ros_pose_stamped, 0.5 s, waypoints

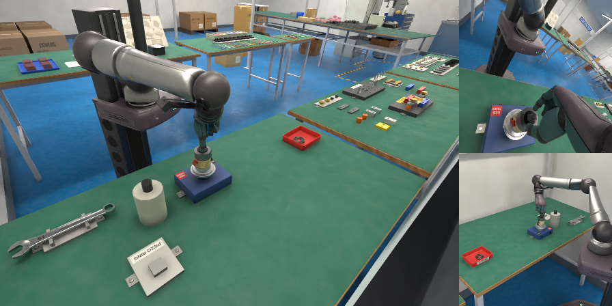R 486 -194 158, 0 1 -100, -62 78 1, 16, tips 15 25 124, 15 69 126, 6 43 74, -10 40 66, -21 39 60. Base. Camera 810 -679 542, -35 74 -58, 89 46 4
pose: {position: {x: 0.4858, y: -0.1936, z: 0.1582}, orientation: {x: -0.329, y: 0.944, z: 0.003, w: 0.001}}
gripper: {position: 0.0160}
thumb: {thumb_x: 0.0154, thumb_y: 0.0251, thumb_z: 0.1244}
index: {index_x: 0.0154, index_y: 0.0689, index_z: 0.1258}
middle: {middle_x: 0.0063, middle_y: 0.0433, middle_z: 0.0737}
ring: {ring_x: -0.0097, ring_y: 0.0401, ring_z: 0.0659}
little: {little_x: -0.0215, little_y: 0.0391, little_z: 0.0598}
base: {forward: 0.0000, left: 0.0000, turn_left: 0.000}

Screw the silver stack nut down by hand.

pose: {position: {x: 0.4864, y: -0.1936, z: 0.1578}, orientation: {x: -0.265, y: 0.964, z: 0.000, w: 0.002}}
gripper: {position: 0.0042}
thumb: {thumb_x: 0.0144, thumb_y: 0.0324, thumb_z: 0.1244}
index: {index_x: 0.0155, index_y: 0.0580, index_z: 0.1259}
middle: {middle_x: 0.0063, middle_y: 0.0433, middle_z: 0.0733}
ring: {ring_x: -0.0098, ring_y: 0.0402, ring_z: 0.0657}
little: {little_x: -0.0211, little_y: 0.0391, little_z: 0.0592}
base: {forward: 0.0001, left: -0.0001, turn_left: 0.000}
